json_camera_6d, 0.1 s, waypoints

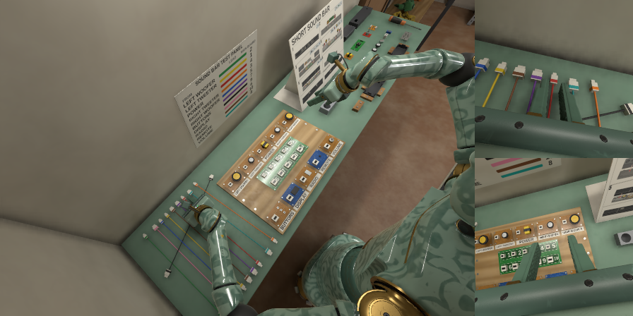R 277 -214 770, -38 11 92, 63 -70 34, 44. L -204 178 877, -61 -19 77, 64 -69 34, 18. Base. Camera 869, -6 -49 -87
{"right": {"position": [0.277, -0.214, 0.770], "rotation": [-0.676, -0.711, -0.194, 0.632, -0.695, 0.342], "gripper": 0.044}, "left": {"position": [-0.204, 0.178, 0.877], "rotation": [-0.466, -0.698, -0.543, 0.636, -0.691, 0.342], "gripper": 0.018}, "base": [0.000, 0.000, 0.000]}

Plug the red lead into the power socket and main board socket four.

{"right": {"position": [0.278, -0.215, 0.770], "rotation": [-0.676, -0.710, -0.194, 0.632, -0.695, 0.342], "gripper": 0.044}, "left": {"position": [-0.215, 0.174, 0.891], "rotation": [-0.465, -0.698, -0.545, 0.643, -0.689, 0.335], "gripper": 0.018}, "base": [0.000, 0.000, 0.000]}
